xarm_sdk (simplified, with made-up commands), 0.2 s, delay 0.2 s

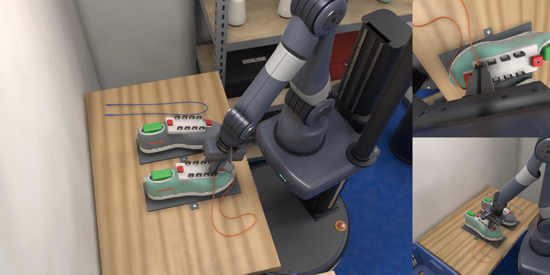R 369 -5 109, 28 -8 -96, 92 -27 29, 4. Base. Camera 706 562 1239, -27 -49 -83, -88 48 0
arm.set_servo_cartesian([368.9, -4.8, 108.5, 163.1, 0.2, 73.7])
arm.set_gripper_position(31)
base.move(0.0, 0.0, 0.0)

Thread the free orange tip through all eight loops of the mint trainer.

arm.set_servo_cartesian([364.5, -20.2, 108.9, 163.0, 0.2, 73.7])
arm.set_gripper_position(0)
